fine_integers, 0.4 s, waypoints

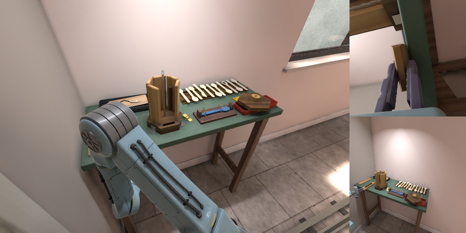R 489 142 1031, 91 -41 -1, 0 1 -100, 14. Base. Head -21 38. Camera 21 154 1594, 74 -28 -61, -35 -94 0
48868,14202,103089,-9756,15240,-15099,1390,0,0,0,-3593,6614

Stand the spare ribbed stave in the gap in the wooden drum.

47152,14877,114261,-11243,20026,-13641,0,0,-11,0,-3566,6613
